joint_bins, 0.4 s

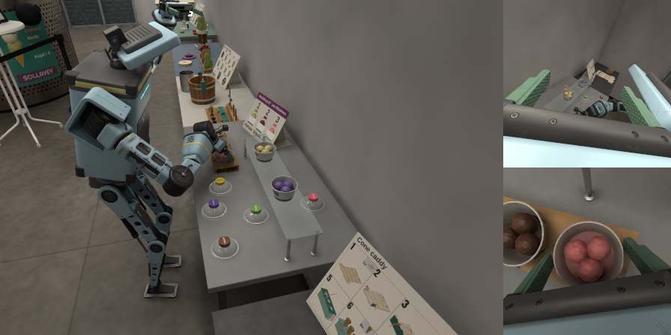R joints 61 20 -70 110 -145 81 38, 435 18 63, 39 32 -87, 64 -77 0, 110. L joints 59 87 16 112 -41 62 -3, 300 329 652, 56 -82 -8, -82 -57 10, 110. Torso joints 497. Base. Camera 491 -1305 915, 5 82 -58, 100 -6 0

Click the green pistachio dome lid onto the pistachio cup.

133 138 137 152 138 146 134 255 128 128 128 128 128 128 128 255 128 128 128 128
